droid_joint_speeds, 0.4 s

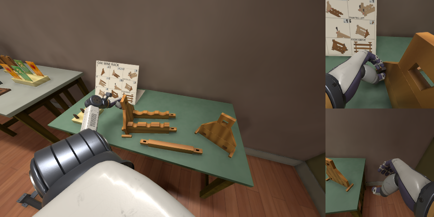R joints 14 45 16 115 74 -74 22, 530 -321 1068, 21 57 -79, 97 1 26, 53, tips 15 12 124, 21 80 126, 4 81 125, -13 81 122, -27 83 109. L joints -12 32 57 90 67 -73 6, 384 620 871, 40 -49 -78, -77 -64 1, 17, tips 16 -31 124, 24 -62 126, 6 -62 125, -10 -42 57, -22 -41 51. Torso joints 705. Base. Head 40 44. Camera 113 53 1420, 55 46 -69, 64 -77 0

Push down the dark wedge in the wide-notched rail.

[0.00, 0.00, 0.00, 0.00, 0.00, 0.00, 0.00, 0.44, 0.000, 0.000, 0.000, 0.000, 0.000, 0.000, 0.000, 0.000, 0.000, 0.000, 0.000, 0.000, 0.000, 0.000, 0.000, -0.09, 0.19, -0.17, 0.32, -0.49, -0.15, 0.51, 0.80, -0.001, -0.004, 0.000, 0.000, 0.004, -0.002, 0.000, 0.000, 0.000, 0.000, 0.002, 0.012, 0.000, 0.000, 0.010, 0.000, 0.000, 0.000, 0.000, 0.00, 0.00]
